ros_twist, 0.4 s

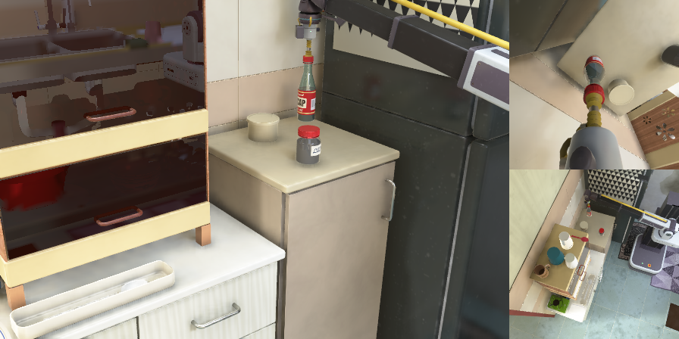R 45 -902 231, 0 1 -100, 52 85 1, 0. Camera 1282 461 622, -56 -73 -39, -80 60 1

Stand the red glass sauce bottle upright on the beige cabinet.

twist: {linear: {x: -0.009, y: -0.051, z: -0.059}, angular: {x: -0.02, y: 0.00, z: -0.01}}
gripper: {position: 0.000}
